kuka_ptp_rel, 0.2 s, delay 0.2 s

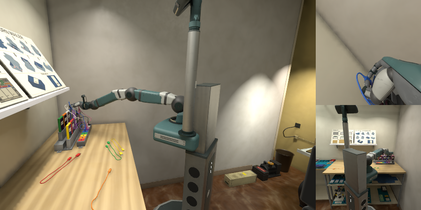R joints -12 77 37 -14 85, 945 217 215, 64 74 -19, 75 -66 -3, 1, tips 18 36 107, 19 58 109, 6 45 63. Torso joints 650. Base. Camera -320 871 501, 52 -83 -20, -84 -53 3

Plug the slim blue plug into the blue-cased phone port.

PTP_REL {A1 -0.01, A2 0.51, A3 -0.51, A4 0.02, A5 0.00}
GRIP(0.5)
